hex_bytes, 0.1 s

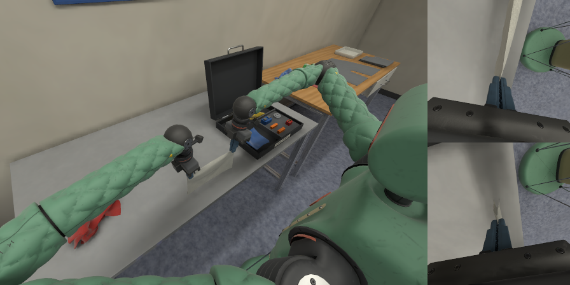R 109 606 598, -11 99 -9, 64 0 -77, 2. L -70 605 449, 11 99 9, 63 0 -78, 2. Base. Camera 772, 3 69 72, 100 -4 0

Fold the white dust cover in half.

800800800800800800FF0800800800800800800FFF800800800
